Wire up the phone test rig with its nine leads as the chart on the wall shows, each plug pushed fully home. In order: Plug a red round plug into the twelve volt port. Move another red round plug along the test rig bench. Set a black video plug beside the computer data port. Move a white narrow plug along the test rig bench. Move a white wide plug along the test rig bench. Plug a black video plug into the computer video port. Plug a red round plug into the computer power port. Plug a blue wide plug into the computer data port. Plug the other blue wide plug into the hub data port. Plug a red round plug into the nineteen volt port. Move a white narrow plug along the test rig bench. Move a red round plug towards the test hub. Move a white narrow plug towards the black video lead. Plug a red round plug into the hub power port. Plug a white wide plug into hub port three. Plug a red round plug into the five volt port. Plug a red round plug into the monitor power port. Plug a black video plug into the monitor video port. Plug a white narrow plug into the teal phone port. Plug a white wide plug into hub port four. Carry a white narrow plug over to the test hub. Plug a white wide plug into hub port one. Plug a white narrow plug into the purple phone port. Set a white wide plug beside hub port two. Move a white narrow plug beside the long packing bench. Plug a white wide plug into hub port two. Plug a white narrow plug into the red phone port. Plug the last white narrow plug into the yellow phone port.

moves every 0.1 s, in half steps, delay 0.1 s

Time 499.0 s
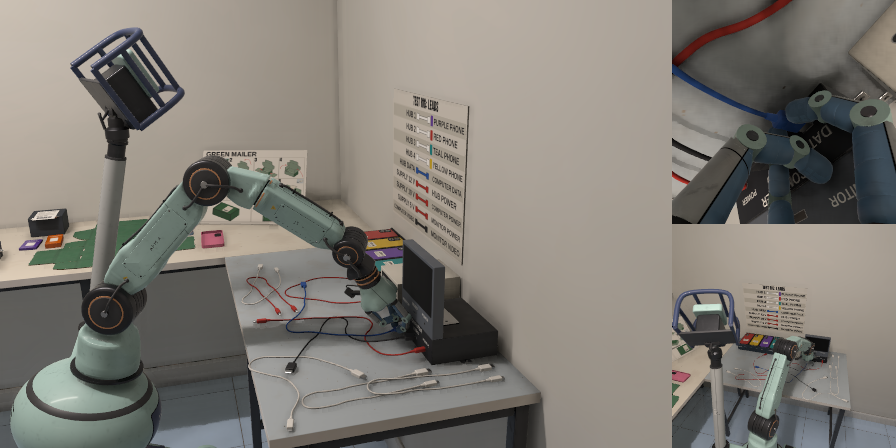C517 R537669584545589511583454531022t500528602i514502635m486501635e432575582

R506500502
hold
hold
Ri489500501m512500500
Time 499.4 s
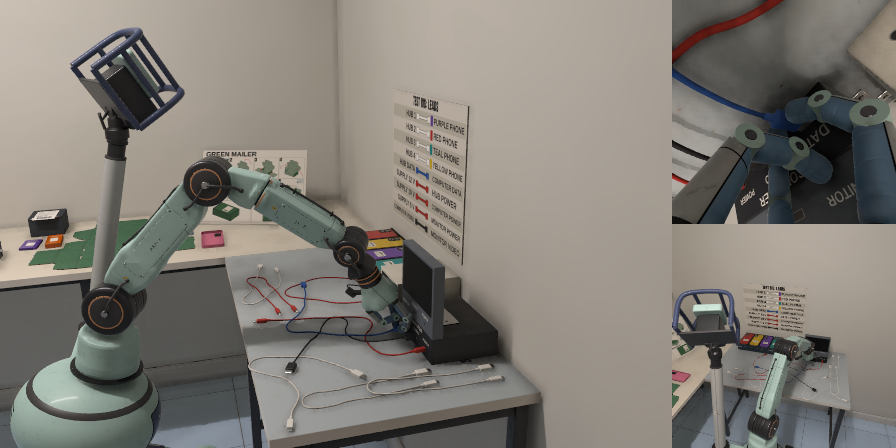C517 R538669584545589511583454531022t500528602i515502634m486501635e433575582

Ri488500499m513499497
Rt500500498
hold
hold
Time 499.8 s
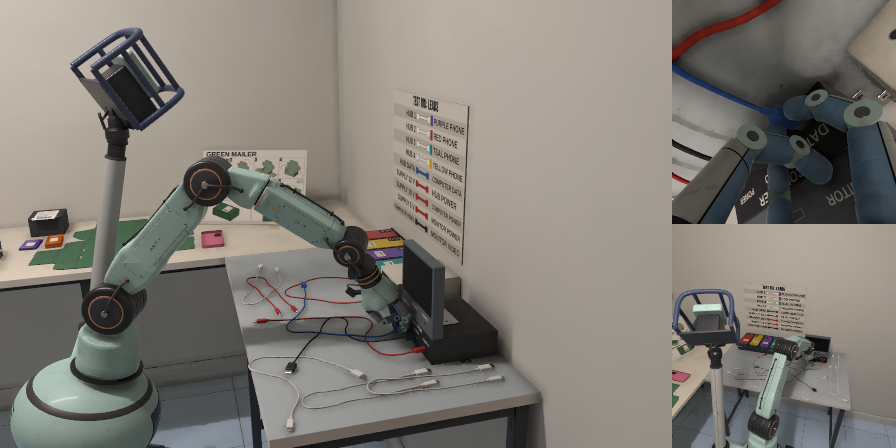C517 R538669584545589511583454531021t500528600i514500638m487500638e433575582

Rm513501494
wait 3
R506498502500500497500
R509494501501500496500
R510494503501500496500
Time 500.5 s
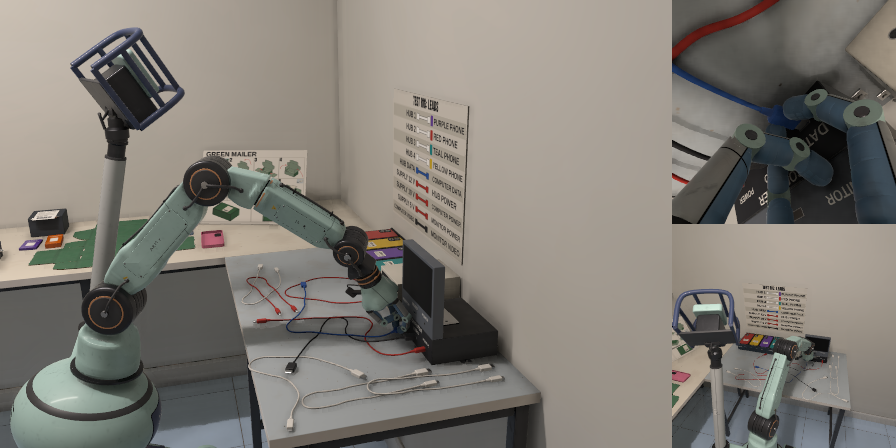C517 R538669584546588511583453531021t500528600i515499637m487499637e432575582

R512496504502500494500
R512498504502500494500
R513500502501500496500
R512500504501500496500
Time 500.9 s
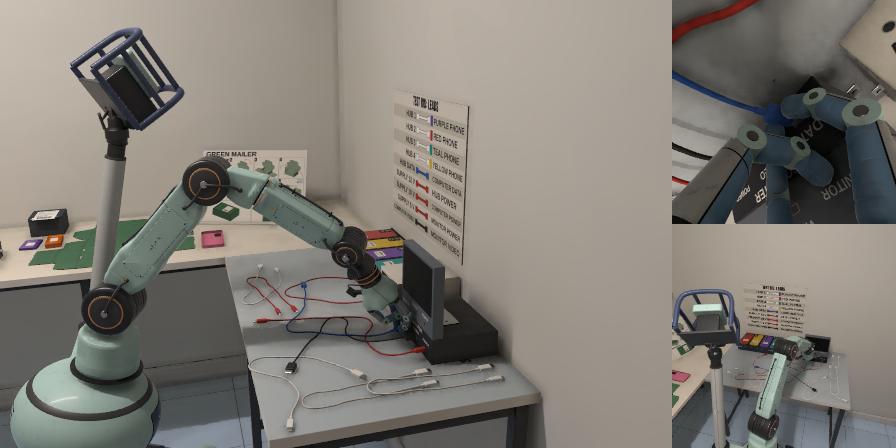C517 R540668585549587511581450531021t500528600i515498637m488498636e432575582

hold
R506500502
hold
hold
R502500501
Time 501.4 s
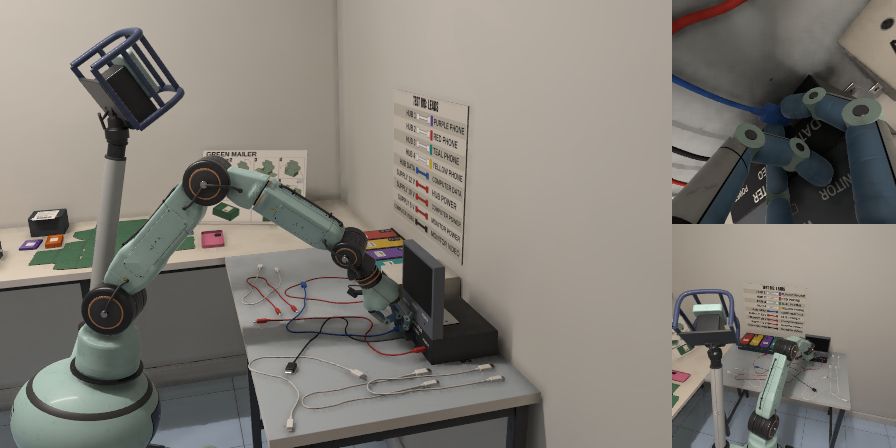C517 R540668585550586512581449531021t500528600i515498637m488497636e432575582

R497500500
R498500499
R500500500
hold
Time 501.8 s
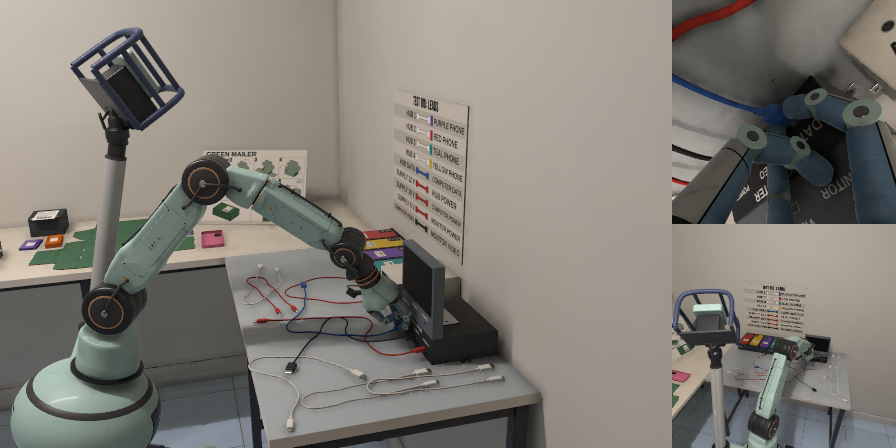C517 R539668585550586512580449531021t500528600i515500638m488499637e432574582

hold
Ri507505499m493505499
Rt500500501i505508498m493509501
Rt500500502i504510499m493511502
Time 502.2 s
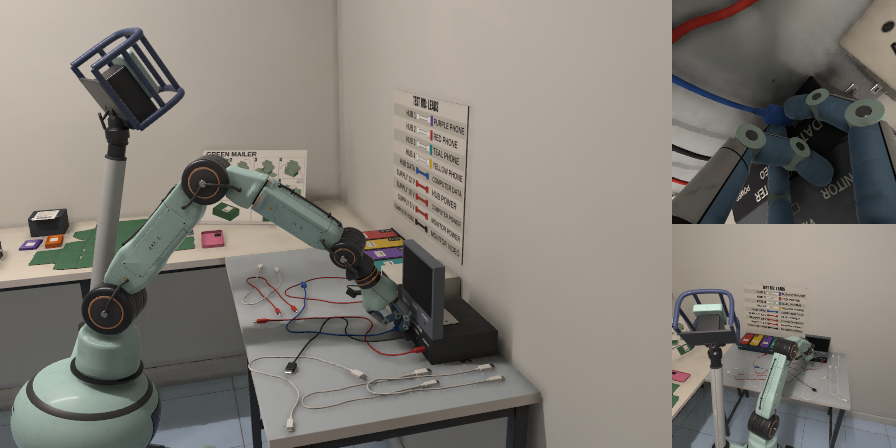C517 R539668585550586512580449531025t500528600i518504637m485502636e432574582

Ri510510502m489513505
Ri508504504m487515507
Ri505500503m487515506
Rt500500498i501498502m487516505
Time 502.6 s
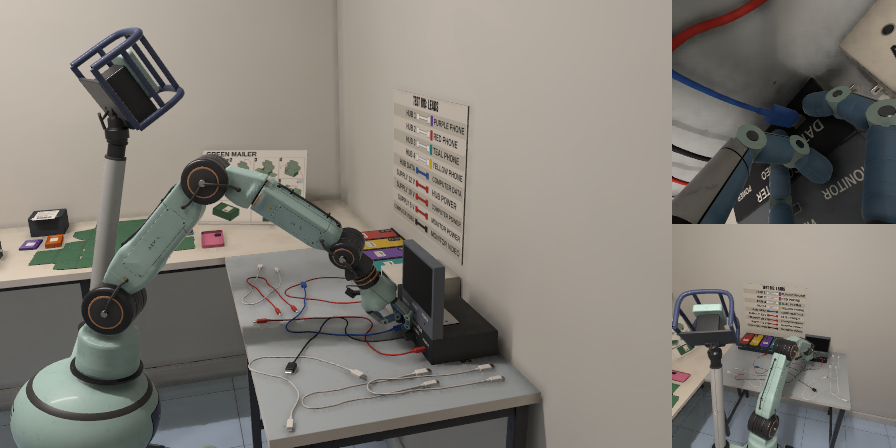C517 R538668585550586512581449530036t500528602i526511640m479506639e431574582

Rm487517505
Rm487517505
Rm487518504
Rm488518504
Rt500500501m488519503
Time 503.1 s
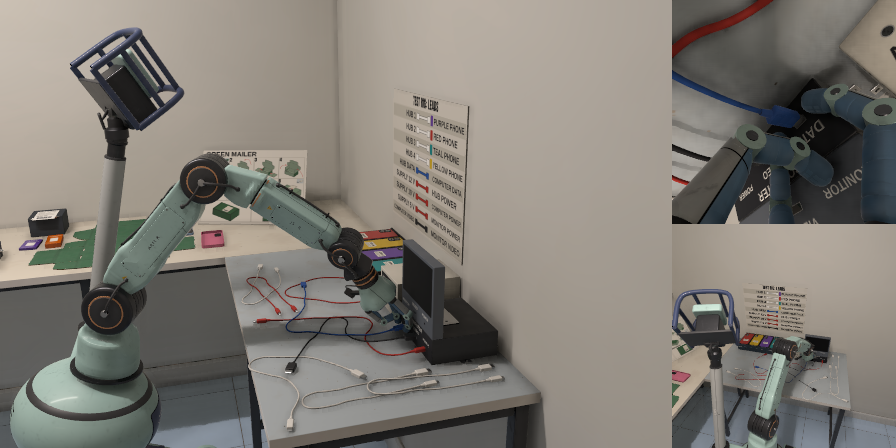C517 R538668585550586511581449529039t500528600i526510641m475509642e431574582

R508498499t500500502m489519503
R504500498499498504500
R496500495500500507500
R487502491502504511500
R478504489504508515500m492514501
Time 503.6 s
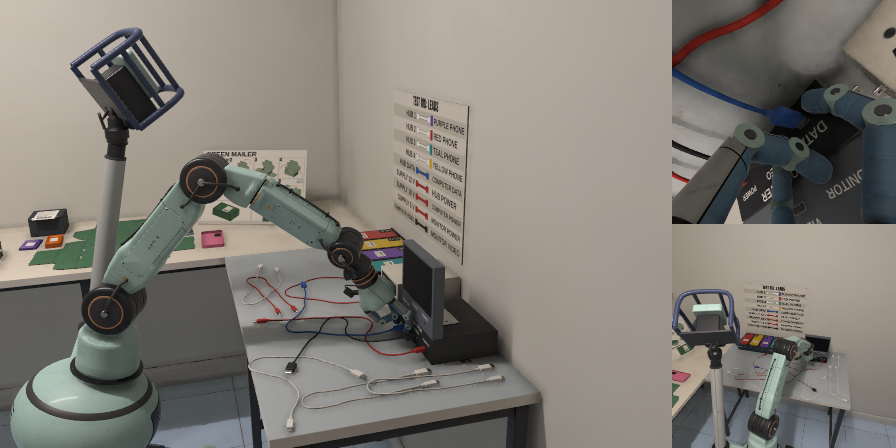C517 R536668584548587511583451528044t500528602i526510641m470517643e430573582

R477504491502506514500m494510501
R483504493500504510500i499500502m496507501
R492502497i498501503m497505500
Rm496507500
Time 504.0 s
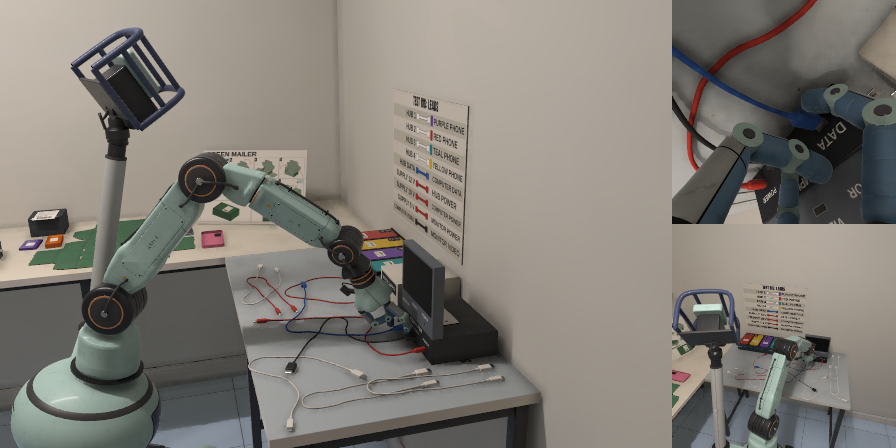C517 R532669582541591510588458523053t500528602i525510642m464531645e430573581

Rm494509499
R500500500m493510499
Ri491498501m487500501
Ri491498502m500486503
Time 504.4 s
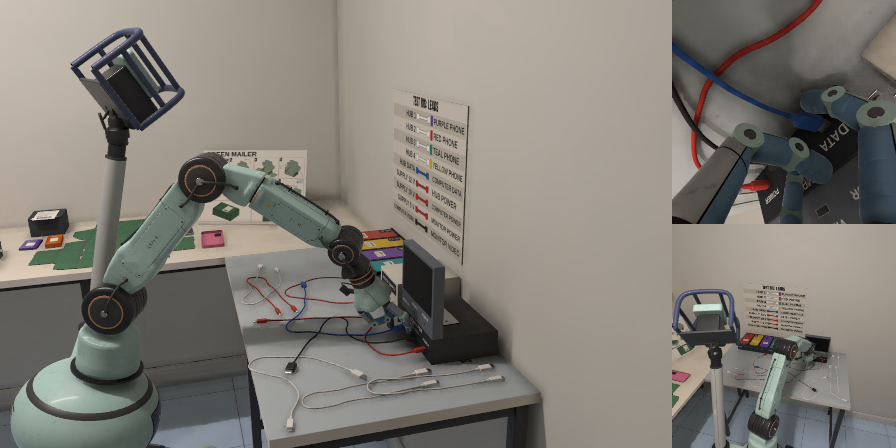C517 R532669583541591510588458524056t500528602i524511644m461539644e430573581

Ri491497501m505483503
Ri492496501
Ri492496501m504491501
Ri491496500m502492501
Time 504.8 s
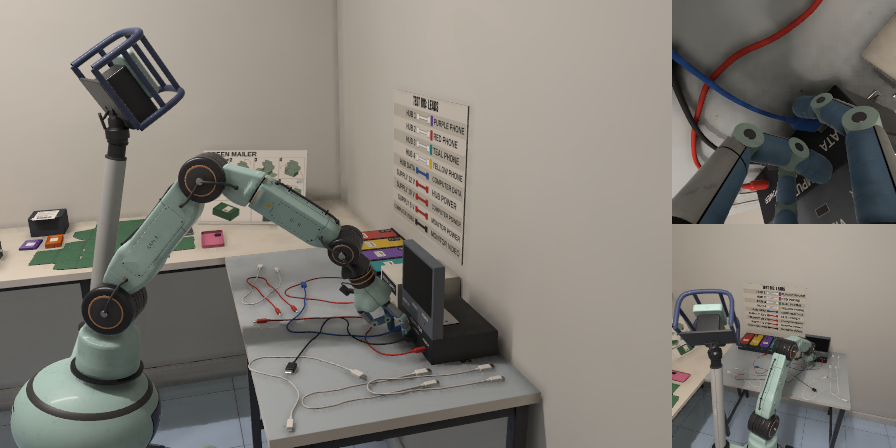C517 R532669582541591510588458524041t500528602i513507646m465523647e430573581

Ri491496499
Ri489495497m501493500
Ri488493495m502492500
Ri489494493m502491499
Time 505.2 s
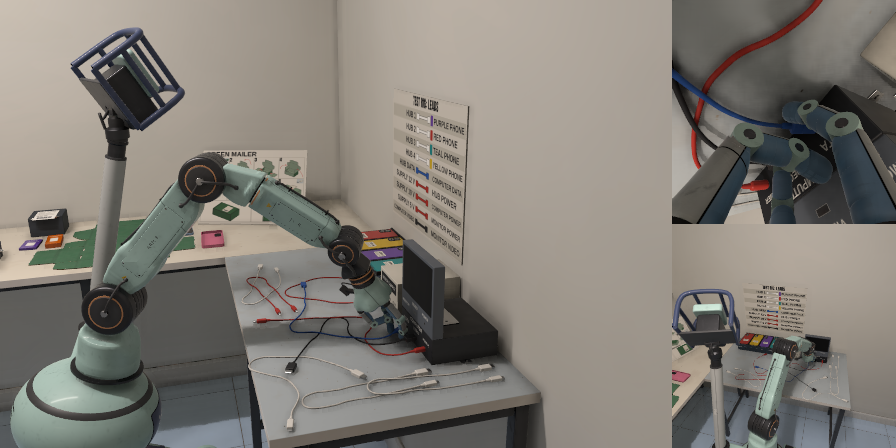C517 R532669582541591510588458524029t500528602i503502645m467515648e430573581

Ri498498497m502491499
Ri504502501m502492499
Ri507504503
hold
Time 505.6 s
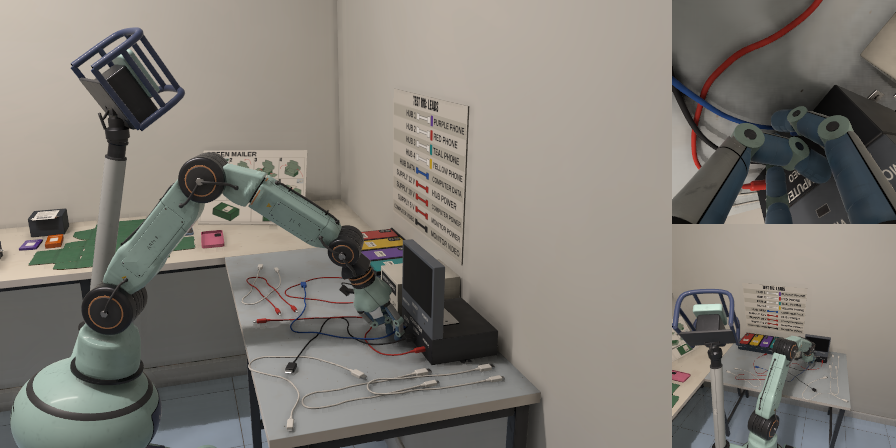C517 R532669582541591510588458524024t500528602i499499642m469504647e430573581

hold
Rt500500498i503502501
Ri504503502
R503498502i504504503
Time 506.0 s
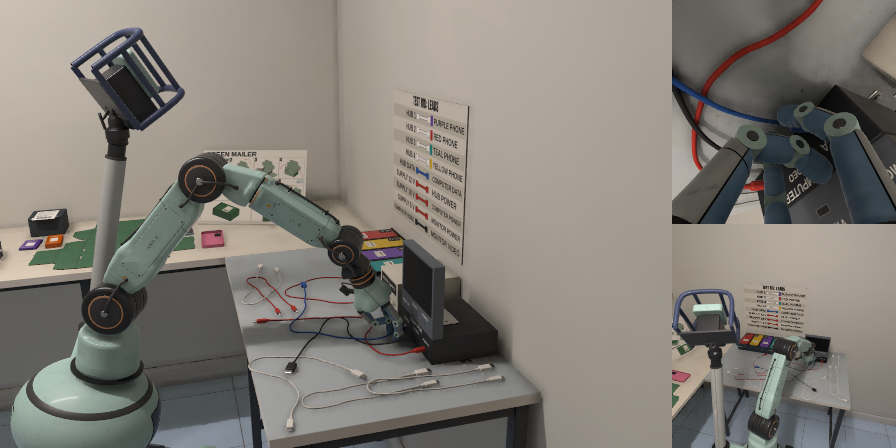C517 R532669582541591510588458524025t500528602i503501643m470502646e430573581

R508496503i504504504
R510494503i502505503
R510492503t500500501i500507502
R511494505t500500502i498510502
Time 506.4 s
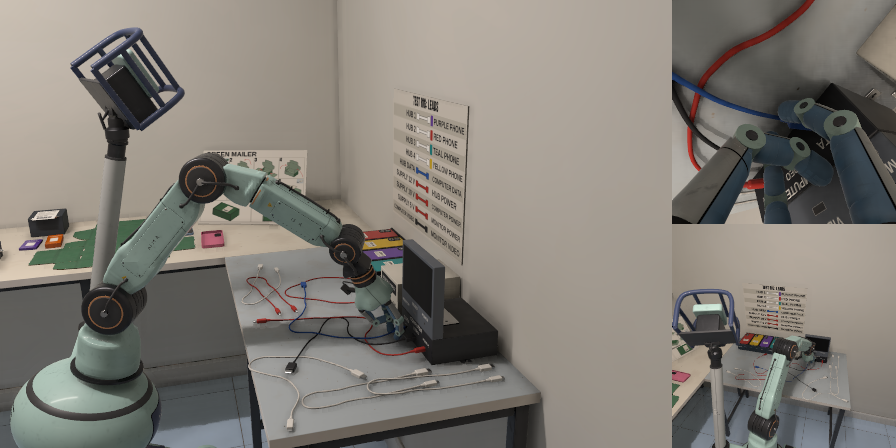C517 R533668583541591510588458524027t500528600i506499644m470502646e430573581

R514494505i497514501
R515496503i498515501
R515498503i502518503
R512500501i501513501
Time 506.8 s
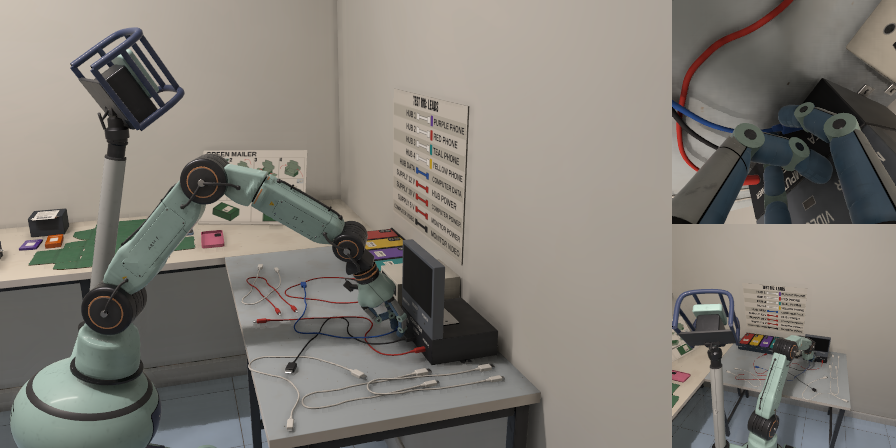C517 R535667584541591510588458524027t500528602i504504645m470502646e431574582

R510498500i500505500m501498500
R512498501t500500499i497499500m502494500
R513498502t500500498i493494498m503492499
R513498502i491492497m503491498
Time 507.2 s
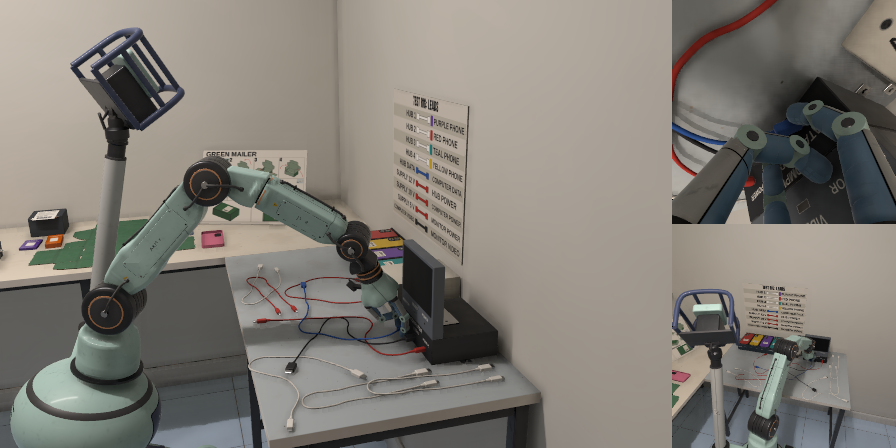C517 R537667584540591510588458524029t500528602i507505646m470498647e433575582

R509500501i490493496m504492498
R503502500i488496494m506494498
R495500497t500500501i490502494m507496498
Rt500500502i493508496m507496498
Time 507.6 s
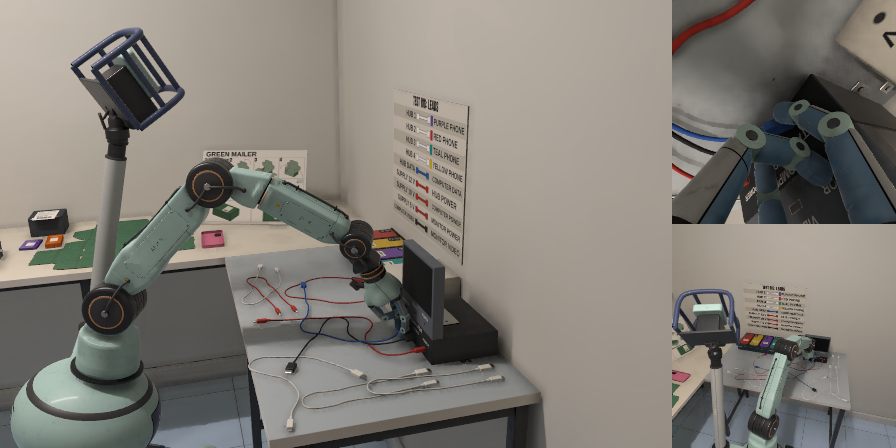C517 R538667584541591510588458524027t500528600i501496643m471490645e433576582

Ri498515499m507496498
hold
hold
Rt500500498i502502504m506497498
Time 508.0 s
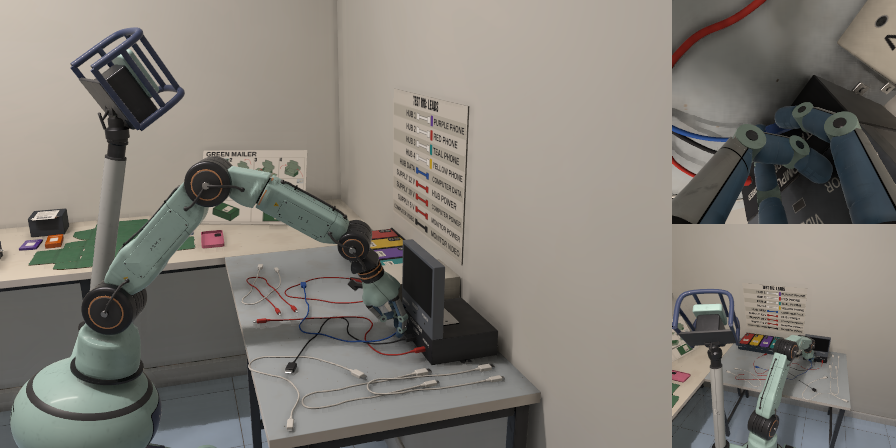C517 R537667584541591510588458524024t500528602i503502641m473489645e433575582

Ri498500502m507497498
Ri495499501m507497498
Ri509506502m499517501
Ri507506500m499517502
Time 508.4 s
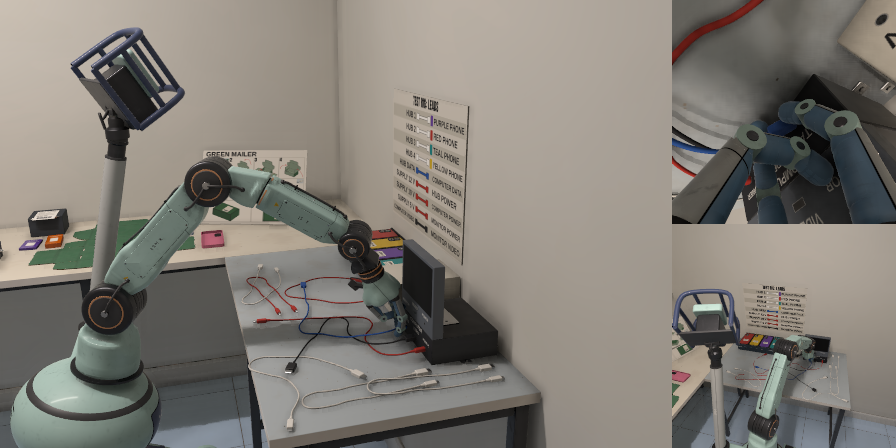C517 R538667584541591510588458524023t500528600i505500645m478487644e433575582

Rt500500501i506507500m499517501
Rt500500502i506507499m499517500
Ri508505499m499517500
Ri509504499m497518501
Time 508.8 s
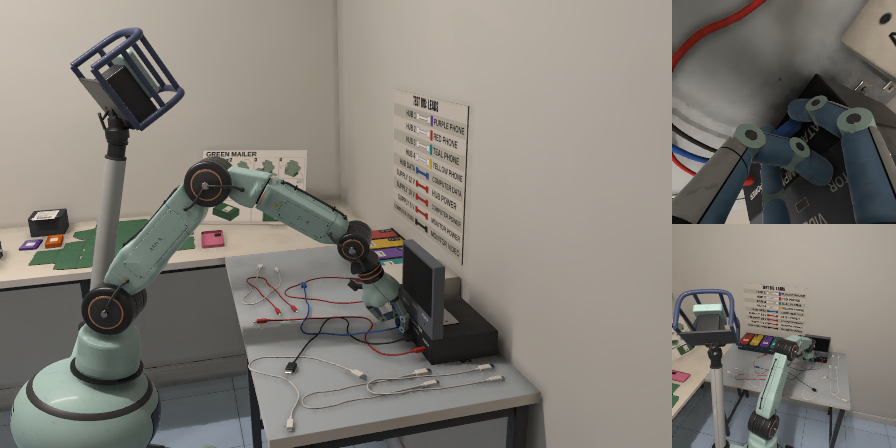C517 R537667584540591510588458523029t500528602i513508644m477497642e433575582

Ri512505501m493520504
Ri510505502m493520504
Ri508505502m495513503
Ri506504502m497514503
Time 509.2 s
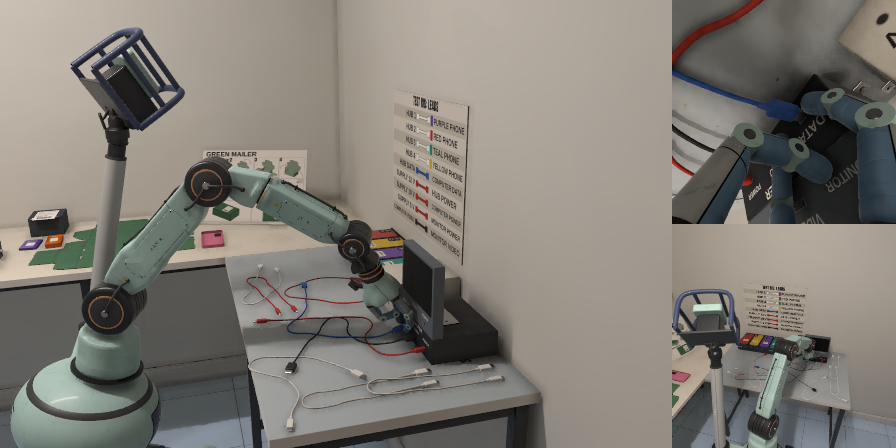C517 R537667584541591510588458523042t500528602i525514645m473514645e433575582

Ri502501501m498514503
Rm498515502
Ri499499499m498515502
R504500501
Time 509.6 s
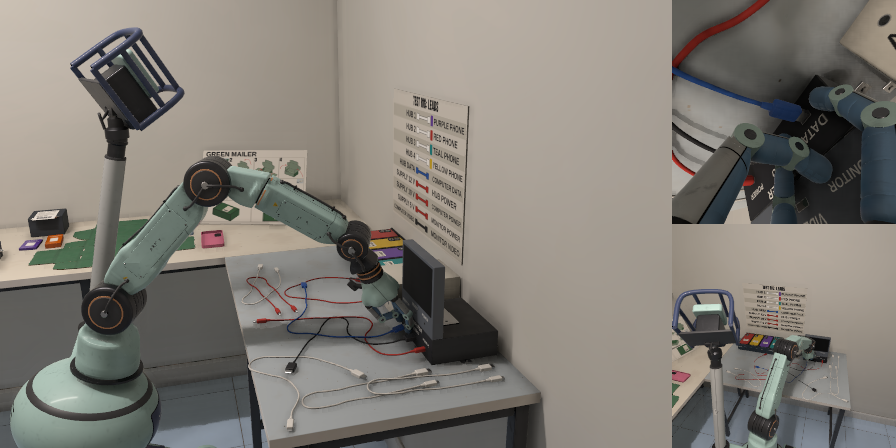C517 R537667584541591510588458523045t500528602i528515646m473516647e433575582

R498504499i499500500m497514501
R492508497m496514500
R482512494502498501500m495511499
R476514493m494504499
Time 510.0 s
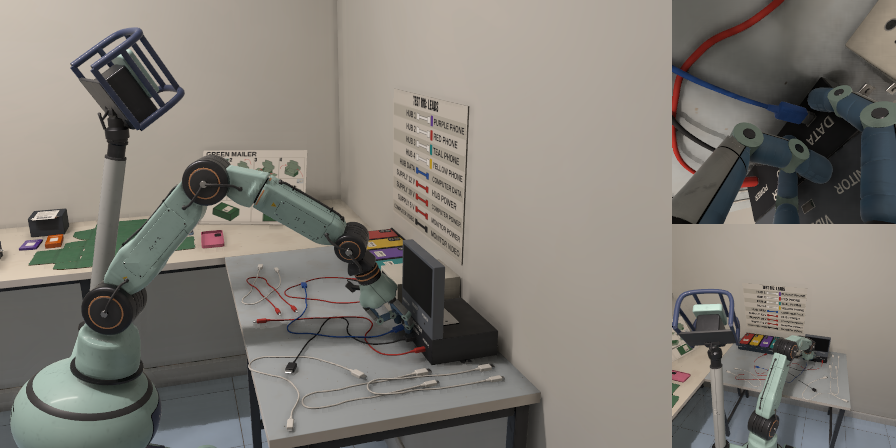C517 R535668583541591510588458523049t500528602i528515646m472526647e431574581

R477514494m496494498
R484510496500500500500m501490499
Rm503492500
R497500500m506492501
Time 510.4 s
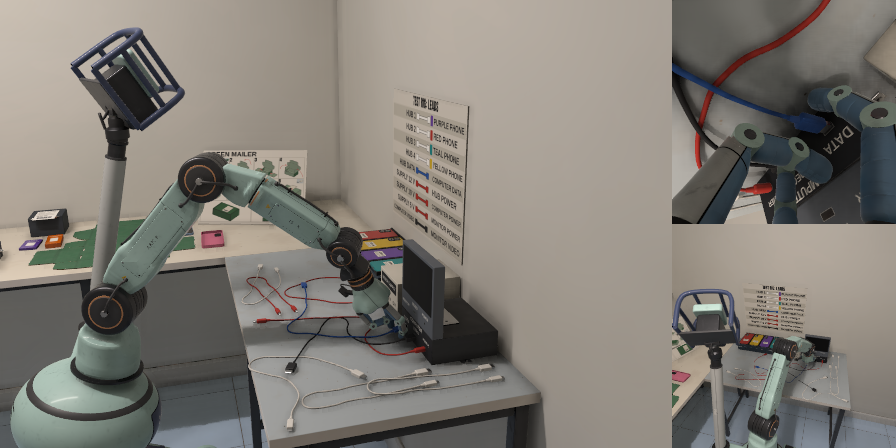C517 R531670582541591511588458523048t500528602i528515646m470519646e430573581

Rm507490501
Rm505494500
Rm500501500
Ri491495501m511497500
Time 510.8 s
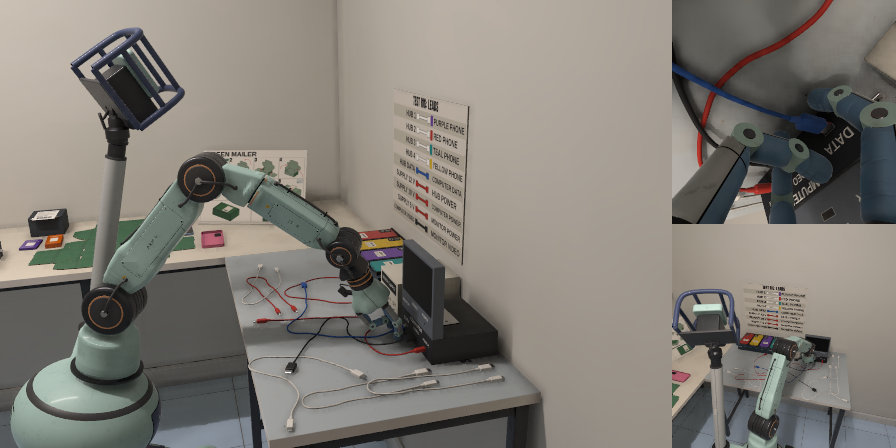C517 R531670582541591511588458523042t500528602i528515646m475512647e430573581

Ri492496502
Ri492496501m510495499
Ri490494499m512494497
Ri488494497m512493496
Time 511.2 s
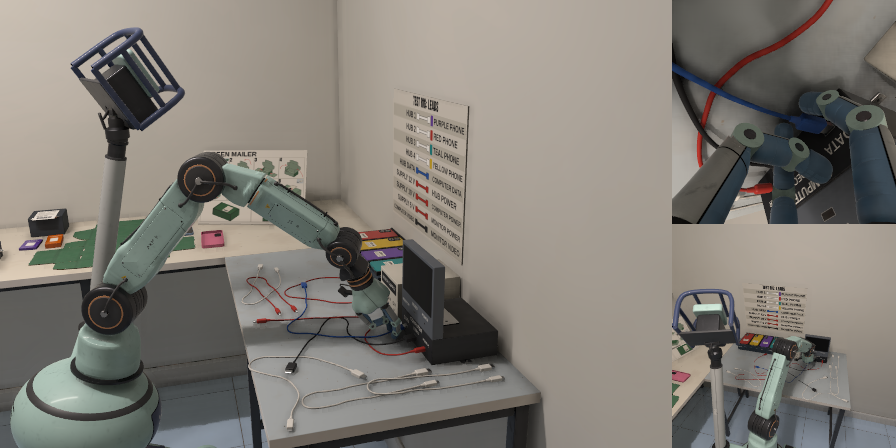C517 R531670582541591511588458523027t500528602i518510647m487507646e430573581

Ri488493497m511494496
Ri488494496
Ri488494496
Ri488494495m506498498
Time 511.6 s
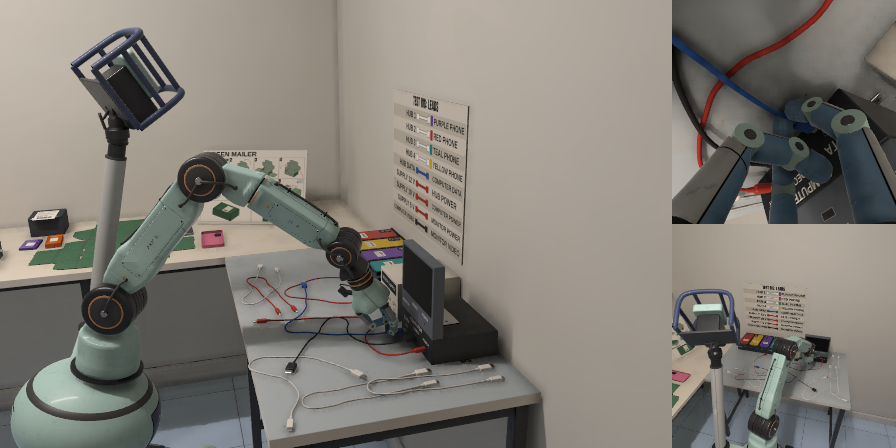C517 R531670582541591511588458523013t500528602i508504645m494501644e430573581

Ri486494493m508499497
Ri484494490m513500495
Rt500500498i490497494m517502493
Ri493498496m520503491
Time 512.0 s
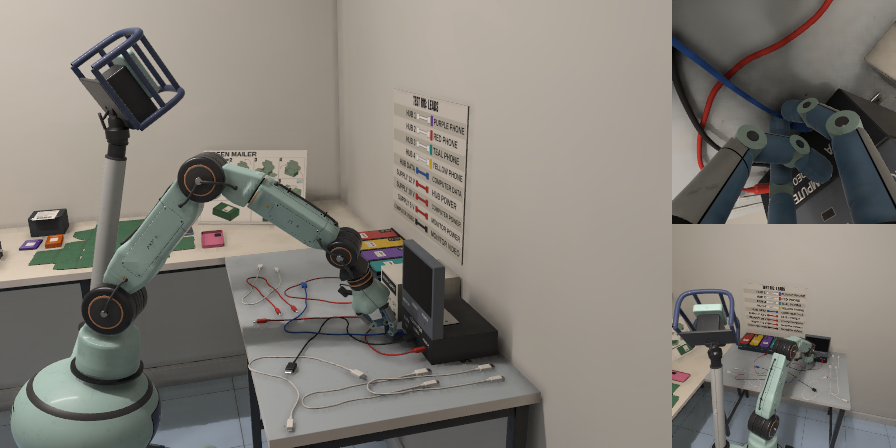C517 R531670582541591511588458523012t500528602i508502646m494500644e430573581

Ri494499496m521503489
Ri493498496m521503488
hold
Rt500500501i485496493m513501491
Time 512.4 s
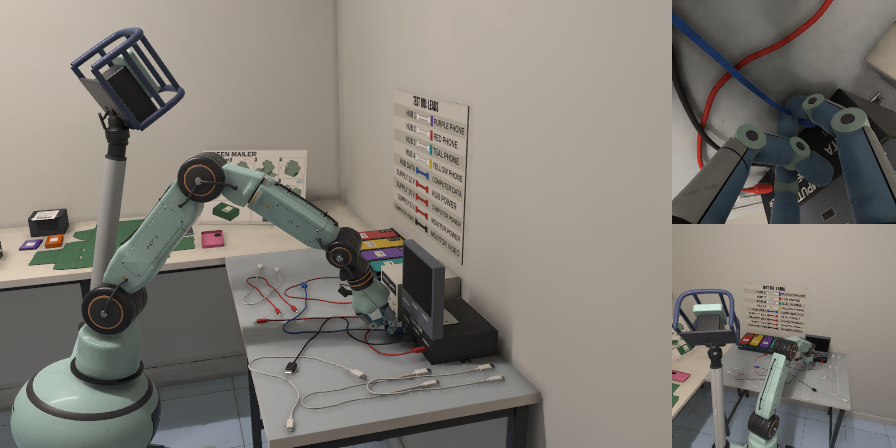C517 R531670582541591511588458523016t500528600i514504647m505503640e430573581

R504498501t500500502i485497494m504498496
R508494503i487497495m496498501
R508492503i489498495m495498502
R508492503i491499496m496499503
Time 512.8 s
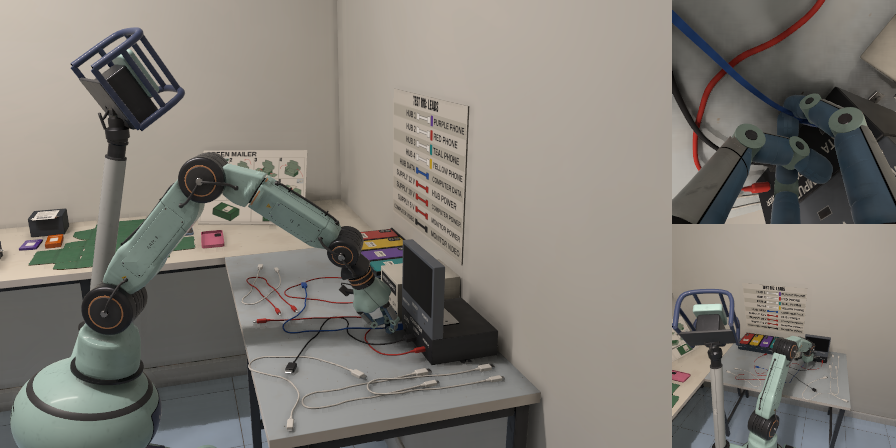C517 R532669583541591511588458523010t500528602i510501646m500501641e430573581

R508492503t500500498m496500503
R509492504m497503504
R511494505m500504502
R512496504i494502498m503507501
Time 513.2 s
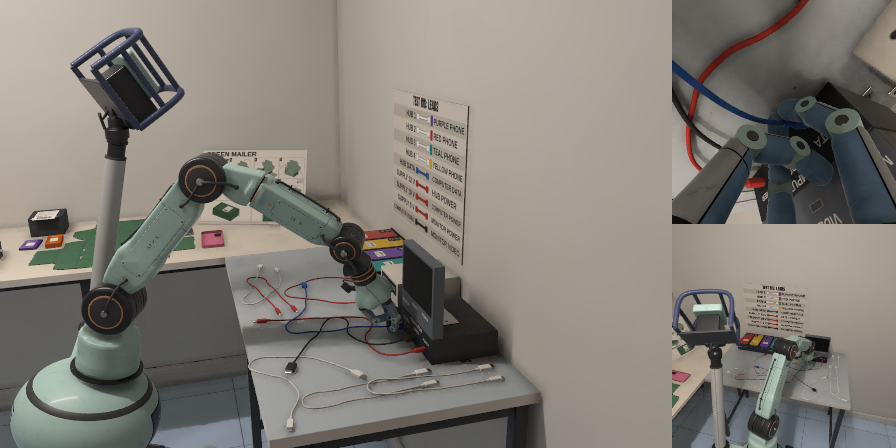C517 R533668583540591511588458523012t500528600i507499644m494496643e430573581

R514498505i491504497m507512500
R515500503t500500501i487506495m507512499
R516500504t500500502i485507494m506513500
R518500506i483506493m504514502
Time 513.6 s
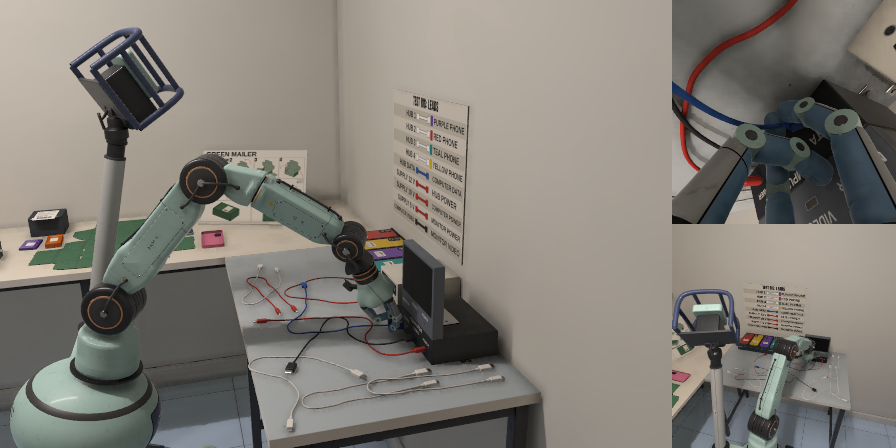C517 R534667583540591511588459523012t500528601i505499643m495493640e431574581

R502502501i483506493m502514504
Ri484506493m502515505
hold
hold
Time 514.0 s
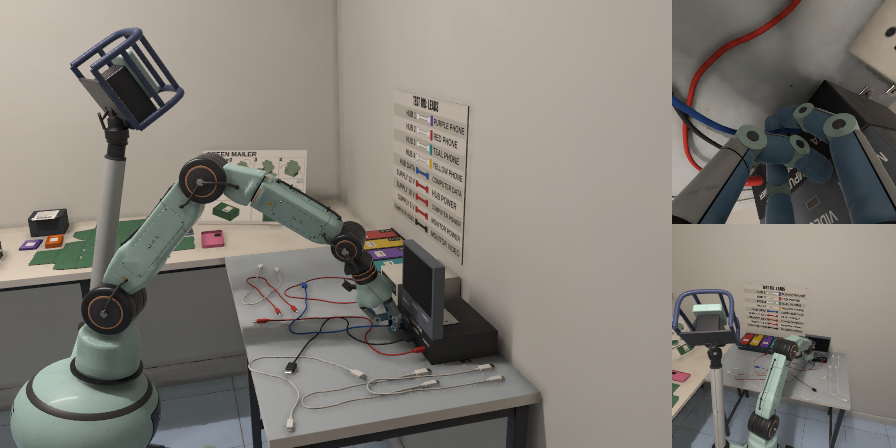C517 R534667583540591511588458523010t500528602i501502643m492496642e431573581

hold
hold
R502502504
R499502502
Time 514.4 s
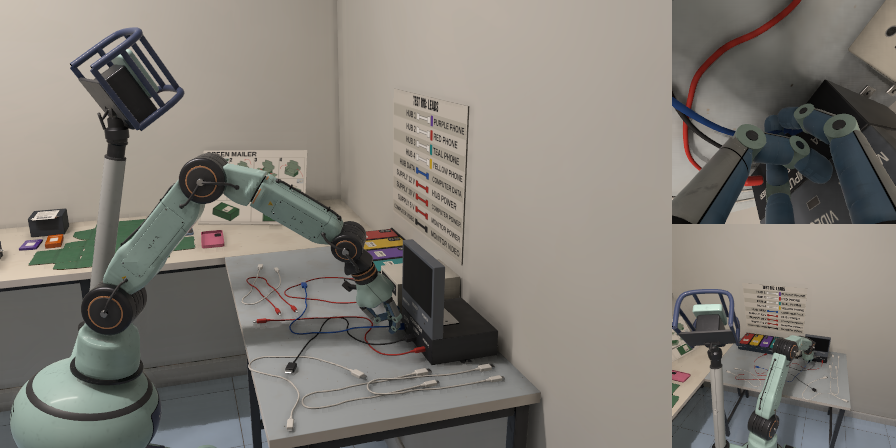C517 R533667583540591511588458523012t500528602i500503643m490497644e430573581

R499500502i502498500m508505499
Ri506494500m517506495
Rm521504491
Ri500497499m519504491
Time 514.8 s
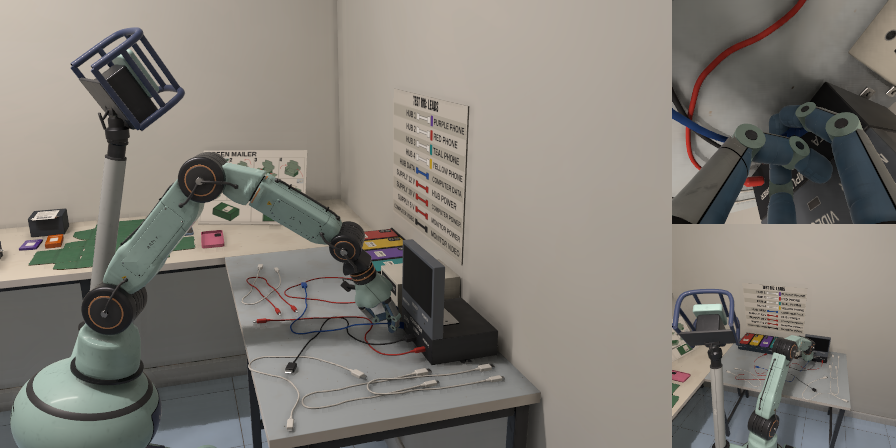C517 R533667583541591511588458523009t500528602i508500644m499499642e430573582

Rt500500498i495501499m510505496
Rm501503500
Ri506509501m491507505
R503502500i505509500m493506501
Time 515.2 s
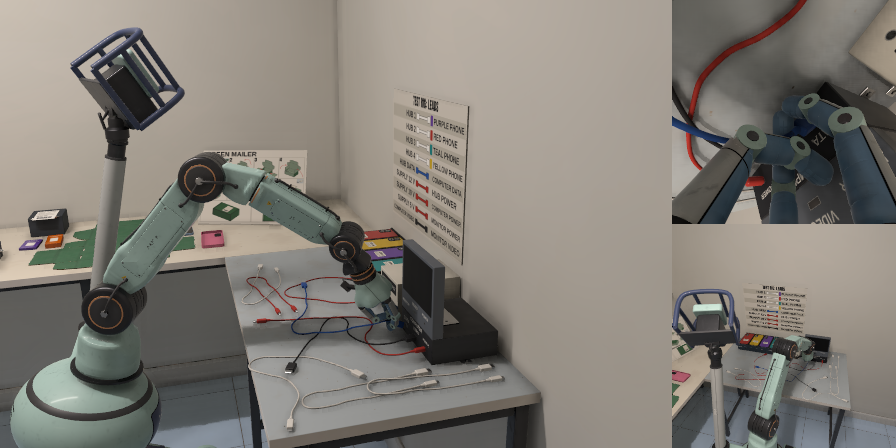C517 R533667583541591511588458523012t500528600i511503646m498499642e430573582

Ri506507499m494507500
Rt500500501i509506500m495509500
Rt500500502i511506501m496511500
R502500501t500500502i511506501m494513501
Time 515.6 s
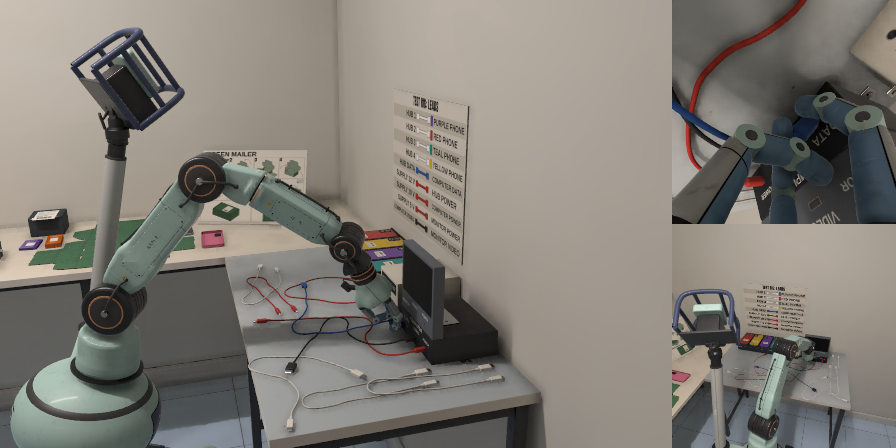C517 R533667583541591511588458523026t500528601i521512646m491506641e430573581

Rm492512503
Rm486511505
Rt500500498m482508505
Rm481504504
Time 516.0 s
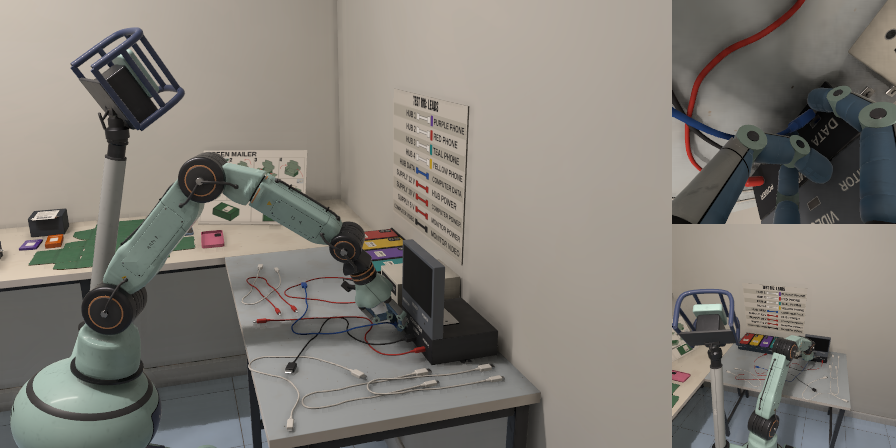C517 R533667584541591511588458523044t500528602i528516646m477519646e430573582

Rm492499501
Rm500497499
Rt500500501m504497499
hold
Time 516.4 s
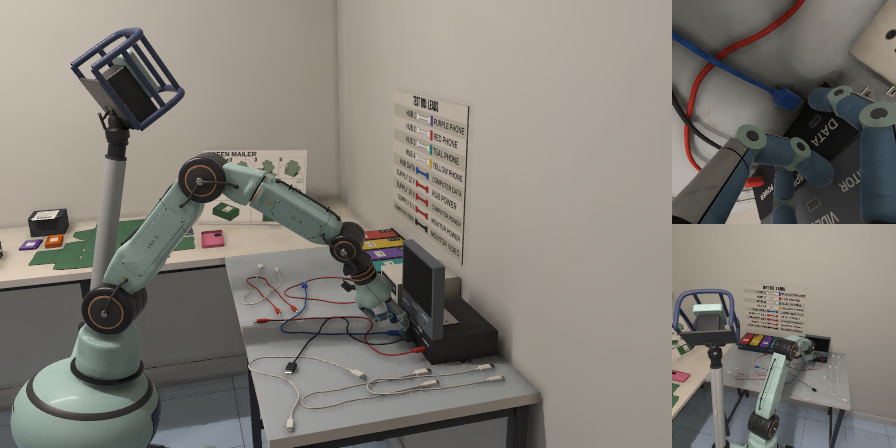C517 R533667583541591511588458523047t500528600i528516646m470517647e430573581

Rt500500502m502499500
Rt500500502
hold
hold
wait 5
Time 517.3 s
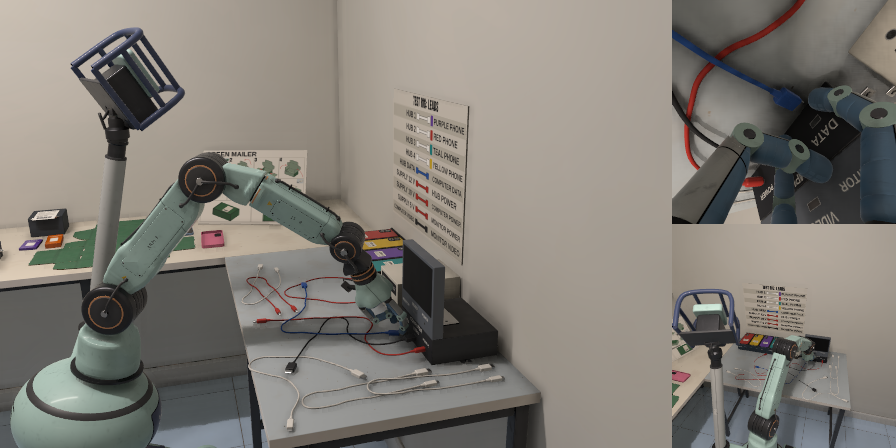C517 R533667583541591511588458523046t500529603i528516646m472516647e430573581

R494486498t500477520i493497487m507496487
R485470497500502500500t500450530
R481462496500518503500i496498489m504497489
R482464497500534507500t500471511
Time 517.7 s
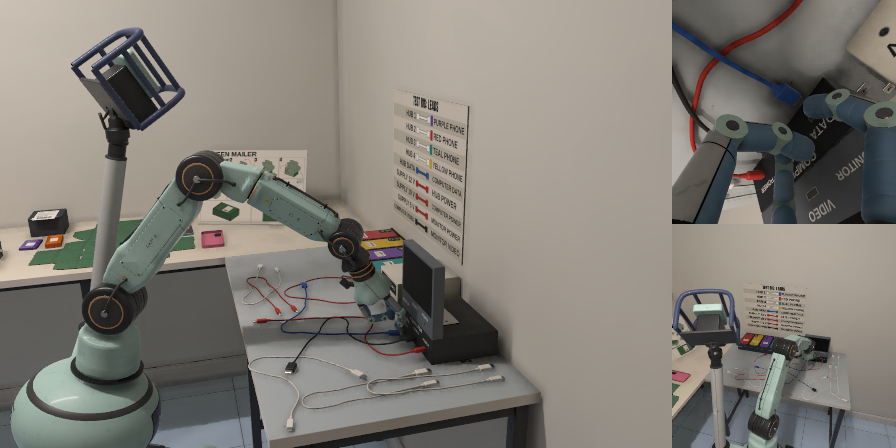C517 R531663583541591510588458521020t500495628i521512635m479512635e426570582

R492476497499532509500t500488503m500500498
R500490497498522506500
R501498498499512502500t500498500
Rt500500499
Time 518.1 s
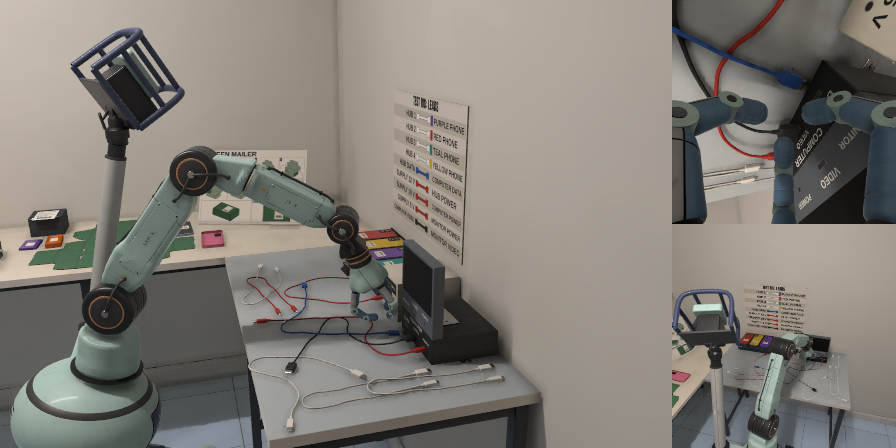C517 R530659582538593501593462502033t500476633i521512633m479512633e425569583

R500500500
hold
Rt500508502
Rt500509506
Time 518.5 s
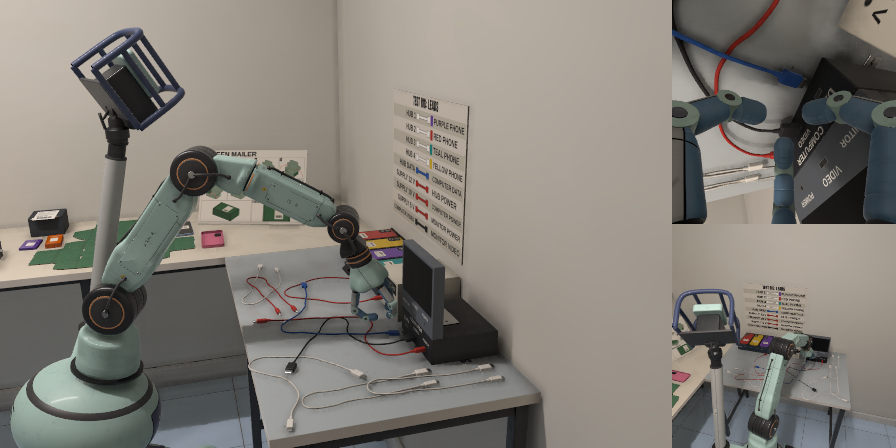C517 R530659582538592501592462502031t500478633i521512633m479512632e425569583

Rt500515499
Rt500520489
Rt500520489
Rt500519487
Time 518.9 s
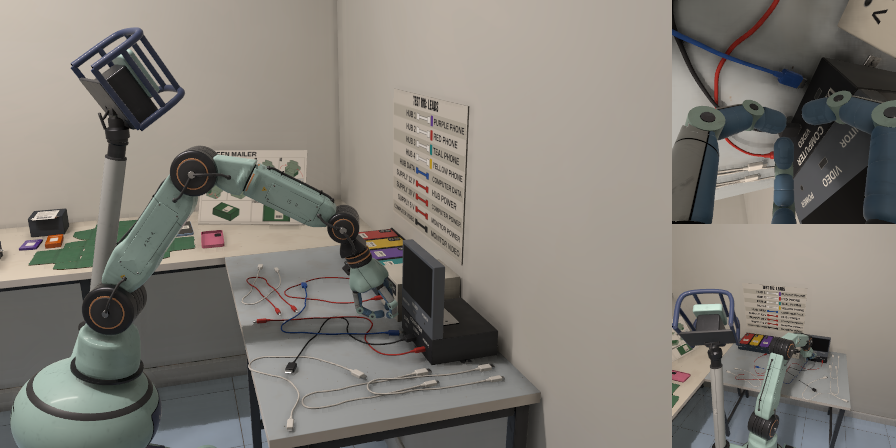C517 R530659582538592501592462502016t500500627i521512633m479512632e425569583

Rt500517485
Rt500516484
Rt500514484
Rt500511486
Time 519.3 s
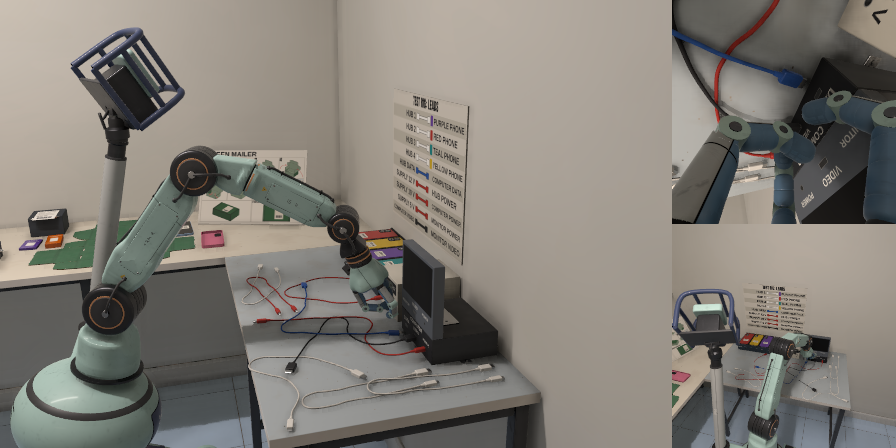C517 R529659582538592501592462502030t500521609i521512633m479512632e425569583

Rt500507491
Rt500503496
hold
R500502500t500500501
R502510504
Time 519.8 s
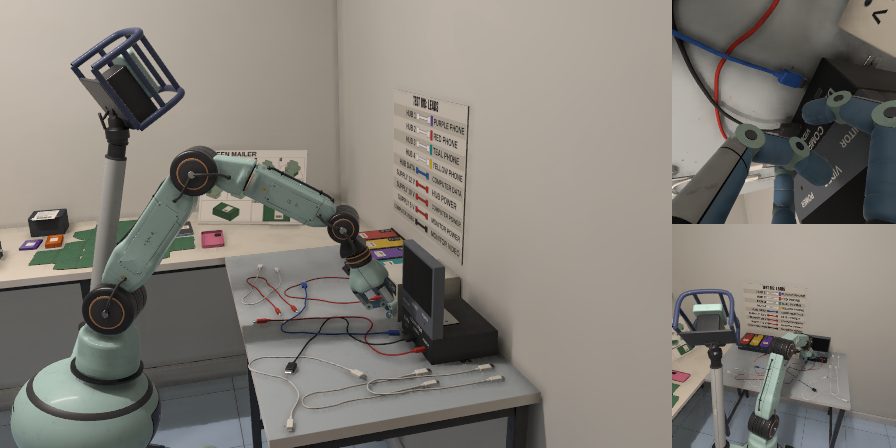C517 R530659582538592501592462502035t500528600i521512633m479512632e425569583

R505520506500500503500t500501502
R507534510
R508548513
R506550512500498500500
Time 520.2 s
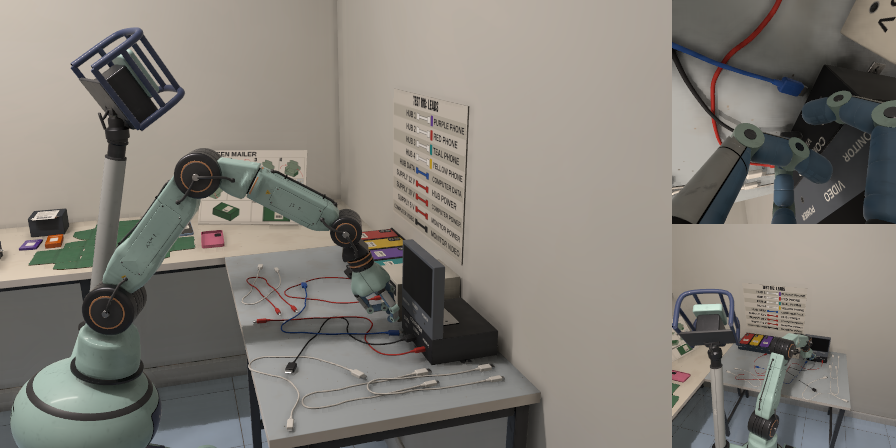C517 R531665584537593501593463502035t500529602i521512633m479512632e429572584

R506550509
R504536505
R502526501
R498516499
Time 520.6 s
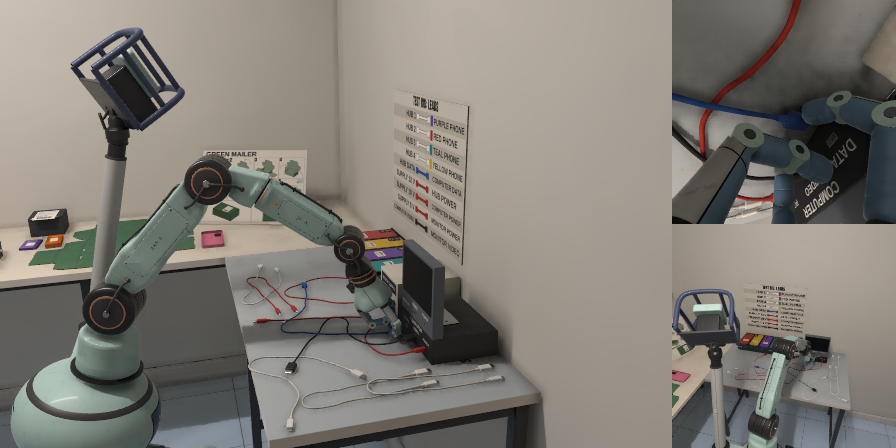C517 R532674585537593501593463503036t500529602i521512633m479512632e433575584

R498512499
hold
hold
hold
R497502500
